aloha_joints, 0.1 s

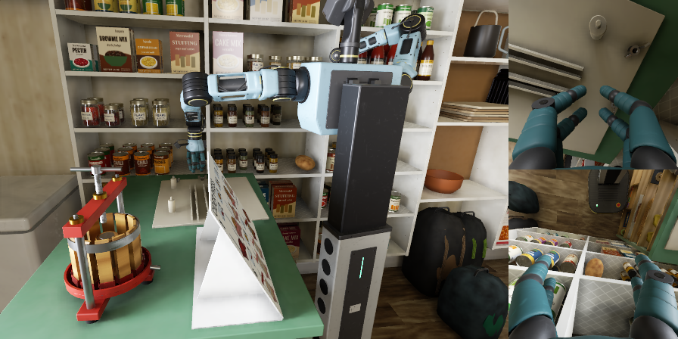R joints -20 146 35 122 -43 67 140, 376 -166 358, 0 0 -100, 0 100 0, 112, tips 19 -66 131, 19 66 131, -19 66 131, -19 -66 131. L joints 75 83 -101 93 -93 64 22, 403 479 88, 0 0 -100, 98 18 0, 17, tips 18 17 131, 19 -17 131, -19 -17 131, -19 17 131. Torso joints 875. Base. Camera -882 658 507, 90 -32 -31, -32 -95 3
[1.301, 1.448, -1.754, 1.628, -1.632, 1.121, 0.380, 0.15, 0.018, 0.017, 0.131, 0.019, -0.017, 0.131, -0.019, -0.017, 0.131, -0.019, 0.017, 0.131, -0.346, 2.554, 0.616, 2.126, -0.742, 1.168, 2.437, 1.00, 0.019, -0.066, 0.131, 0.019, 0.066, 0.131, -0.019, 0.066, 0.131, -0.019, -0.066, 0.131, 0.875, 0.000, 0.000, 0.000]

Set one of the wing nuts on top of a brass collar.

[1.328, 1.239, -1.810, 1.464, -1.607, 1.089, 0.271, 0.16, 0.018, 0.017, 0.131, 0.019, -0.017, 0.131, -0.019, -0.017, 0.131, -0.019, 0.017, 0.131, -0.343, 2.552, 0.618, 2.125, -0.739, 1.172, 2.436, 1.00, 0.019, -0.066, 0.131, 0.019, 0.066, 0.131, -0.019, 0.066, 0.131, -0.019, -0.066, 0.131, 0.874, 0.000, 0.000, 0.000]
